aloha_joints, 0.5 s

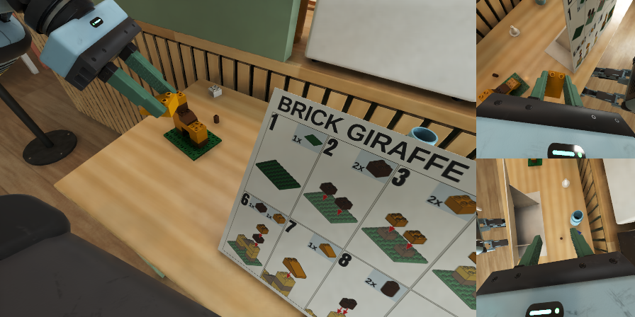R joints 140 45 -70 73 -61 101 -43, 566 -252 352, 6 53 -84, 99 -11 0, 56. L joints 86 66 -20 125 -67 90 -17, 417 248 242, 17 -62 -77, -96 -26 -1, 31. Torso joints 321. Base. Camera 211 32 437, 59 27 -76, 42 -91 0
[1.509, 1.147, -0.348, 2.175, -1.177, 1.565, -0.302, 0.28, 2.436, 0.788, -1.230, 1.272, -1.064, 1.768, -0.743, 0.51, 0.321, 0.000, 0.000, 0.000]

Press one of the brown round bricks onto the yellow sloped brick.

[1.511, 1.146, -0.349, 2.174, -1.177, 1.566, -0.301, 0.00, 2.184, 1.023, -1.251, 1.647, -1.184, 1.451, -0.600, 0.51, 0.321, 0.000, 0.000, 0.000]
